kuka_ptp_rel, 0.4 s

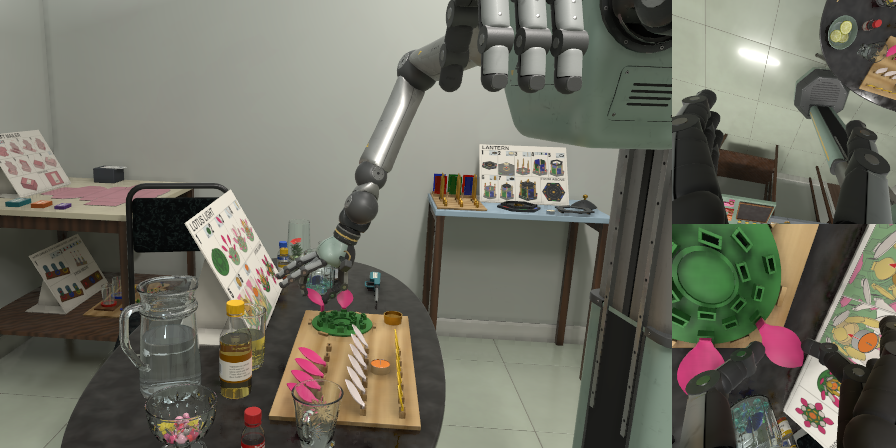R joints 60 76 -122 102 -5 -27 88, 399 -469 67, 42 -7 -91, 90 20 40, 37, tips 0 -29 145, 23 94 136, 0 25 146, -23 93 136. L joints 4 134 5 123 -69 40 -138, 376 413 550, 0 0 -100, 0 -100 0, 126, tips 0 76 145, 23 -74 147, 0 -74 147, -23 -74 147. Torso joints 881. Base. Camera 537 823 530, -14 -97 -22, -99 13 3

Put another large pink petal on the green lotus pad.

R: PTP_REL {A1 -0.61, A2 -0.56, A3 -0.10, A4 -0.58, A5 0.71, A6 0.03, A7 0.03}
R: GRIP(21.8)
L: PTP_REL {A1 0.08, A2 -0.01, A3 -0.02, A4 0.05, A5 -0.02, A6 0.00, A7 0.01}
